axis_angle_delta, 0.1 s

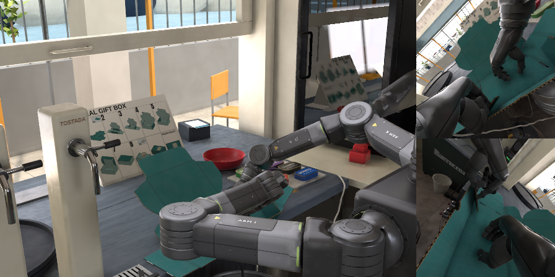R 542 -28 17, 0 0 -100, 14 99 0, 28, tips 15 26 123, 21 68 125, 4 69 125, -12 71 122, -28 74 109. L 469 73 57, 13 0 -99, -99 -6 -13, 0, tips 21 -44 80, 17 -50 125, 6 -43 75, -10 -40 66, -22 -39 60. Base. Camera -378 930 729, 70 -64 -31, -68 -73 -2

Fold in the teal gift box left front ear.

right position: -0.1 -0.3 -1.0; rotation: -0.91 0.39 0.09 0.9; gripper: 3.1; thumb: 0.0 -0.2 0.0; index: 0.0 0.2 0.0; middle: 0.0 0.0 0.0; ring: 0.0 0.1 0.0; little: 0.0 0.0 0.0
left position: 1.0 0.8 0.4; rotation: -0.73 -0.69 0.00 1.4; thumb: 0.1 0.0 0.0; index: 0.0 0.0 0.0; middle: 0.0 0.0 0.0; ring: 0.0 0.0 -0.1; little: 0.0 0.0 0.0
base: 0.0 0.0 0.0
